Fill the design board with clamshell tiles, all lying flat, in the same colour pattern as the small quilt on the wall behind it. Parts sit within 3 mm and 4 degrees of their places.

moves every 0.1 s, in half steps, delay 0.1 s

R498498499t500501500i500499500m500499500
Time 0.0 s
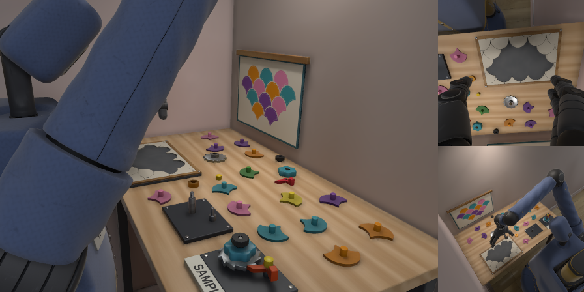C517 R460549500501600500469500595152t500408677i515590678m485590678e505452396

R503498499500502500500t500509500i500491500m500491500
R512500497500506500500t500512500i500488500m500488500
R531502495500512500500t500511499i500489499m500489499
R553502490500520500500t500508499i500490499m500490499
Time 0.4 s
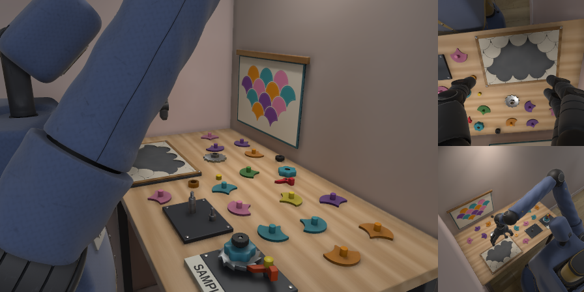C517 R463549499500600500473500596136t500420677i515578678m485578678e507452395

R577502485500524500500t500507500i500489500m500489500e519492460
R599504482500526500500t500506500i500488500m500488500e515486449
R609504478500526500500t500506500i500488500m500488500e532500455
R616506479500526500500t500507500i500488500m500488500e542512462
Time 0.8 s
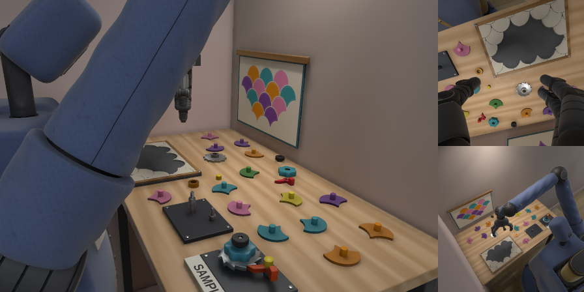C517 R484550495500600500493500600114t500428677i515565678m485565678e513452386

R617506482501526498500t500508500i500488500m500488500e539512468
R612504482499526497500t500508500i500488500m500488500e538512471
R612504482499526497500t500509500i500488500m500488500e534514474
R615506481499526497500t500509500i500488500m500488500e515502472
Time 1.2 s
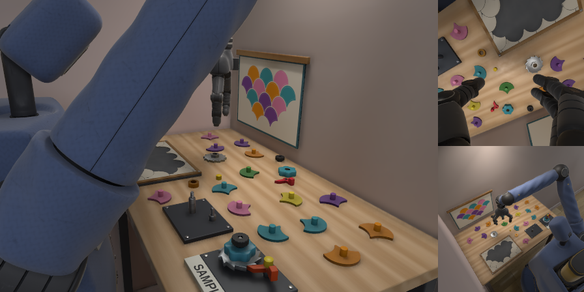C517 R511552491499600500513500599090t500438677i515550678m485550678e522455379

R610506481501526498500t500510500i500488500m500488500e501494474
R605504483501526498500t500510500i500488500m500488500e508500482
R590504487499522497500t500510500i500488500m500488500
R571502489499516497500t500512500i500488500m500488500
